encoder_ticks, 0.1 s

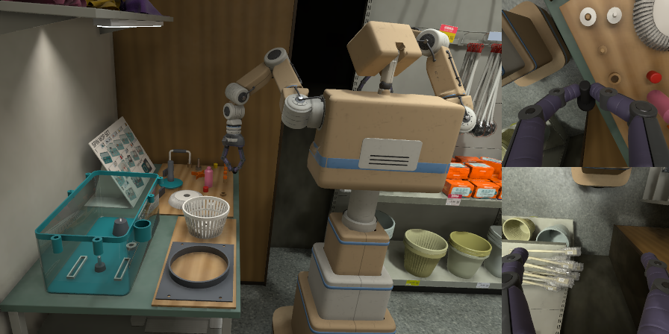R joints 155 -12 -144 65 -68 83 60, 390 -120 474, 0 0 -100, 0 100 0, 126, tips 0 -74 146, 0 74 147. L joints 120 4 118 123 48 16 32, 223 479 159, -12 -4 -99, 41 91 -9, 7, tips 0 12 145, 0 -12 146. Torso joints 522. Base. Camera -1153 518 711, 93 -8 -37, -5 -100 7
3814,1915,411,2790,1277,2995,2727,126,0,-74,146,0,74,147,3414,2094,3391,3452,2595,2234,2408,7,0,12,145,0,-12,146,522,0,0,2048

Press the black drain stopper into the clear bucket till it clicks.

3816,1915,414,2791,1275,2995,2727,126,0,-74,146,0,74,147,3314,1998,3447,3317,2539,2349,2530,0,0,3,141,0,1,141,522,0,0,2048
